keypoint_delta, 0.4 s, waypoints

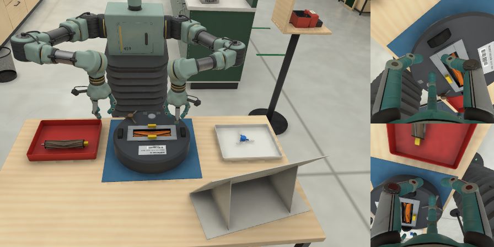R -306 774 953, -1 100 0, 19 0 98, 42, tips 0 -30 146, 25 14 146, -25 14 146. L 11 784 951, 0 100 1, 6 1 -100, 43, tips 0 30 147, 26 -15 146, -25 -15 146. Base. Camera 1720, 4 65 76, 100 -6 0

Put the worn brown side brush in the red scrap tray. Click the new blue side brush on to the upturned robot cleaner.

R610501545485501500512501501t500499500i501501500m499501500 L661500510506500497492499505t500501500i500500500m501500500 B500500500
